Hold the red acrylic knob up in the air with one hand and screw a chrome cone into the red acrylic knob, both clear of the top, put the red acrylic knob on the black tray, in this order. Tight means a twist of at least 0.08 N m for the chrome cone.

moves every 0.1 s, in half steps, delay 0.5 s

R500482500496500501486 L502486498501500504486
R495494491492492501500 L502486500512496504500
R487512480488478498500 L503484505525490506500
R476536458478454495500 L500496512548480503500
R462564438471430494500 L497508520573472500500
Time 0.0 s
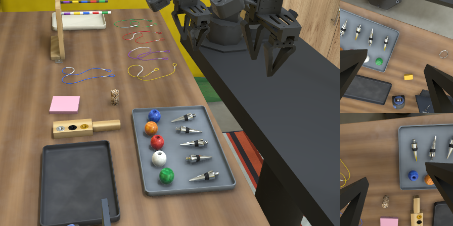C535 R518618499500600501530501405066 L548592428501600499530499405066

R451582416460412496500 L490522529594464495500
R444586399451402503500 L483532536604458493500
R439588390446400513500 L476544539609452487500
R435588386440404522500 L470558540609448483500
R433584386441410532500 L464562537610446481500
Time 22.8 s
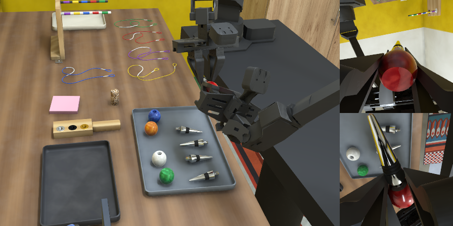C535 R528625460508595469596501527019 L527621458464500593414460467031

R505478493
hold
hold
hold
hold
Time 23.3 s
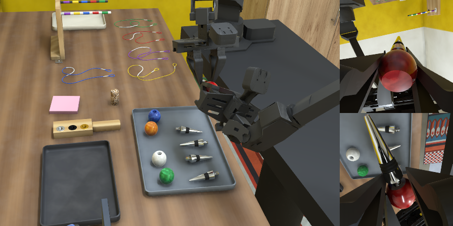C535 R528625460508595469597500525024 L527621458464500593415460467032

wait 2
R521474491492498497500 L491470493506496499500
R519458493480496497500 L489470490520496460500
R517442496465494493500 L488470488536494414500
R518436499443492486500 L487468490551494380500
R520434503428492480500 L489468492556496364500
R517438506419494474500 L489468492558496363500
R519442509417496472500 L491468493558496363500
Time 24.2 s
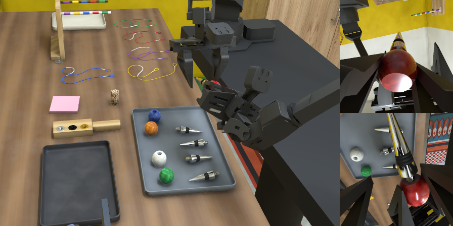C535 R526625460507595469597501525055 L529622460466501594414459470031

R517446510419498472500 L489468492558496361500
R507452511423500473500 L493468495558498361500
R496468512429502474500 L496470497558500363500
R494486511432498478500 L496470497558500365500
R495488509430494494500 L498470498558500365500
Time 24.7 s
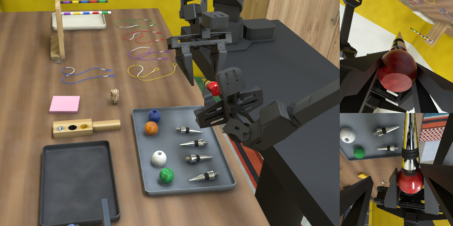C535 R527623459518580443595500531055 L529622459466502594414540468031

R495492507429490514500 L496472497558500363500
R493498505426488534500 L496472497556500360500
R493494505427490544500 L496472497556500360500
R495494505435494543500 L498472498556500362500
R495492505451498533500 L498472498556500364500
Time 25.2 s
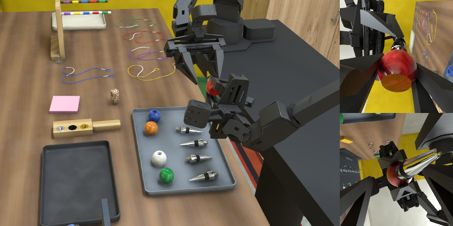C535 R530622461533542416593501537056 L528622459465501594493600497031

R495494505469500520500 L498472500556500364500
R497492504482500510500 L498472500556500362500
R498482502490500503500 L498472500558500363500
R500472500491500505500 L498472500556500362500
R500472500 L498472500556500362500
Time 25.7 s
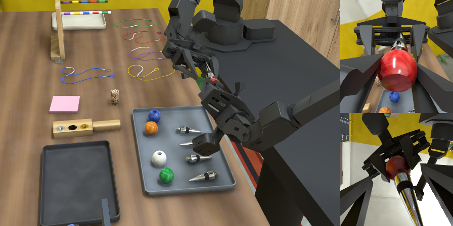C535 R530622462538507408584539537056 L528622458465501594579553530031

L498474498556500362500
L498474498556500362500
L498474498556500362500
L498474498556500362500
L498474498556500362500
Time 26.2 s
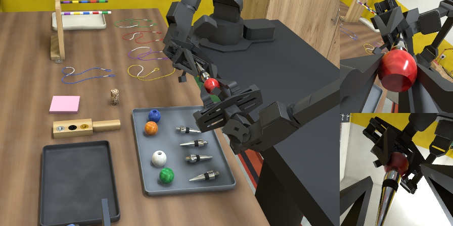C535 R530622462538498408581549532056 L528622458464501593582451531031

L498474498556500362500
L498474498553500370500
L498474498539500407500
hold
hold
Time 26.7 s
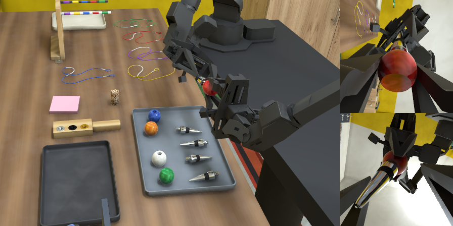C535 R530622462538498408581549532056 L528622458465501593498400500031

L498472500506498499500
hold
hold
R499478496490498503488 L500474502503500507500
R497484493486494500500
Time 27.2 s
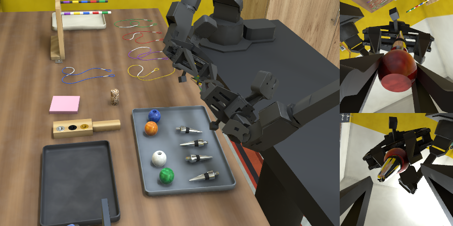C535 R530622462538498408581549532056 L528622458465501593427437473031

R493490493482488497500
R489498492478484495500
R486500496475482492500
R488500498475482490500
R488496498477484493500
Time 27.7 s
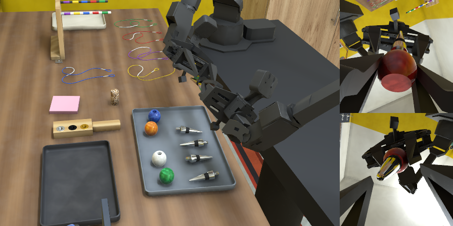C535 R530622462538498408581549532045 L527621458464500593426439472031

R490494499482488495500
R492490497486492498500
hold
hold
hold
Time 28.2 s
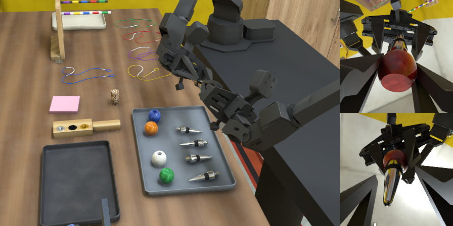C535 R529623462547486413580548535044 L527621458464500593426439472031

R495464503492500503500 L500472502
R497448508491498507500
R497444510 L500470502503500507500
R497444510489498507460
R497442508489500507460
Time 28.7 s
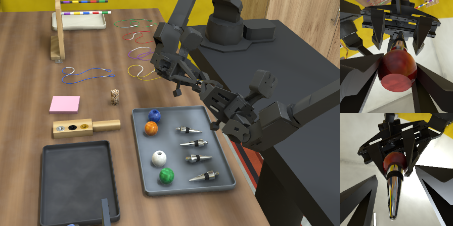C535 R529625462551479416580548537044 L527621458464500593426439472031

R499446506489500505471
hold
R497446506494500499500 L500472502500500514500
R498446502513492465500 L502476502484502552500
R496446497537482424500 L504480503466502596500
R495454495558476393500 L504484503451504628500
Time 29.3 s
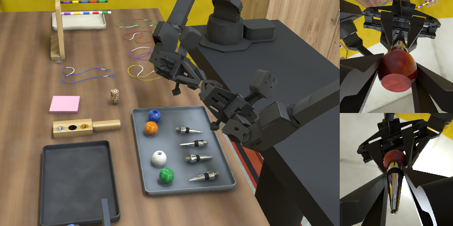C535 R529624462552480417579548538018 L527621458464500593426439472031

R495462491565472380500 L502486502446504642500
R495464491568470376500 L500488500445504646500
R495464491568470374500 L496486499445504648500
R497466492568470374500 L492484499445504648500
R501468492568470374500 L490482499445502648500
R505470493570468377500 L488480498445502648500
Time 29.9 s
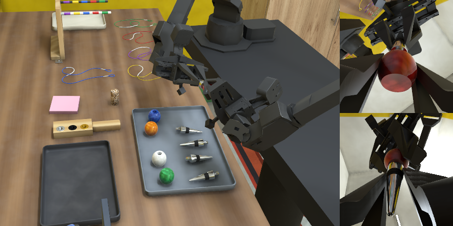C535 R528624462551479416586511550018 L528622459465502594455412485031

R507472495570466375500 L486478496445502648500
R509470495570466375500 L485476494445502648500
R509468495568468374500 L483476494443502647500
R509466495568468374500 L483476494443502645500
R511464495566468374500 L482472495443502645500
